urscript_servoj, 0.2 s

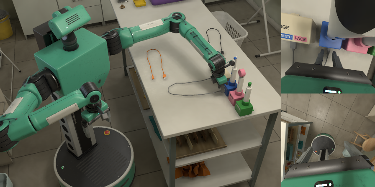R joints 112 49 -89 119 -68 98 -108, 461 -196 243, 0 0 -100, 0 -100 0, 110. L joints 100 67 -110 86 81 -78 79, 626 556 45, 12 20 -97, 85 -53 -1, 28. Torso joints 586. Base. Camera 1314 -726 1345, -53 50 -68, 72 69 -6
servoj([1.9589, 0.8560, -1.5475, 2.0820, -1.1925, 1.7170, -1.8838]) # right
rq_move(0) # right
servoj([1.7532, 1.1611, -1.9145, 1.5049, 1.4141, -1.3540, 1.3812]) # left
rq_move(189) # left
set_torso([0.586])
set_base([0.000, 0.000, 0.0000])

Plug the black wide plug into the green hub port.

servoj([1.9620, 0.8551, -1.5456, 2.0806, -1.1890, 1.7198, -1.8833]) # right
servoj([1.8357, 1.1980, -1.9437, 1.5488, 1.4358, -1.3819, 1.2896]) # left
set_torso([0.584])
set_base([0.000, 0.000, -0.0001])
